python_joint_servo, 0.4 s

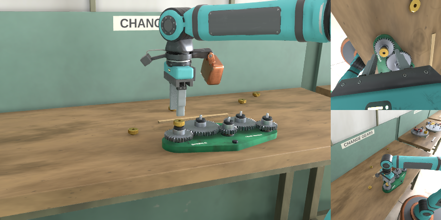R joints -20 -16 112 0 84 124, 463 143 110, 0 0 -100, 97 -24 0, 50. Base. Camera -344 660 408, 82 -49 -30, -51 -86 2
arm.servo_j([-0.343, -0.285, 1.955, -0.001, 1.474, 2.159])
arm.gripper.move(0.050)
base.move(0.000, 0.000, 0.000)

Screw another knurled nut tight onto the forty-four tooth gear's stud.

arm.servo_j([-0.357, -0.209, 1.903, -0.004, 1.452, 1.562])
